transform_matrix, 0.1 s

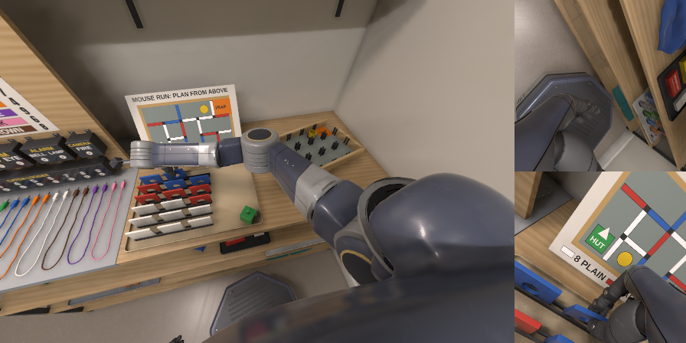R 616 94 930, 0 0 -100, 98 -22 0, 4, tips 15 34 125, 23 51 126, 7 55 125, -10 40 64, -21 39 58. L 99 252 686, 6 -99 -14, -40 -15 90, 96, tips 15 12 123, 21 -106 124, 4 -106 125, -13 -107 122, -28 -104 102. Base. Head -25 52. Camera 101 -30 1467, 55 -26 -79, -42 -91 0
right matrix: 0.221 0.975 0.000 0.616 0.975 -0.221 0.001 0.094 0.001 -0.001 -1.000 0.930; gripper: 0.004; thumb: 0.015 0.034 0.125; index: 0.023 0.051 0.126; middle: 0.007 0.055 0.125; ring: -0.010 0.040 0.064; little: -0.021 0.039 0.058
left matrix: 0.914 -0.401 0.065 0.099 0.003 -0.152 -0.988 0.252 0.406 0.904 -0.137 0.686; gripper: 0.096; thumb: 0.015 0.012 0.123; index: 0.021 -0.106 0.124; middle: 0.004 -0.106 0.125; ring: -0.013 -0.107 0.122; little: -0.028 -0.104 0.102
base: 0.000 0.000 0.000
head: -0.434 0.913

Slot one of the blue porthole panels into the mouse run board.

right matrix: 0.220 0.976 0.000 0.616 0.976 -0.220 0.000 0.093 0.000 0.000 -1.000 0.973; gripper: 0.000; thumb: 0.016 0.038 0.124; index: 0.023 0.053 0.125; middle: 0.007 0.054 0.124; ring: -0.010 0.041 0.064
left matrix: 0.914 -0.401 0.065 0.098 0.003 -0.152 -0.988 0.252 0.406 0.903 -0.138 0.686
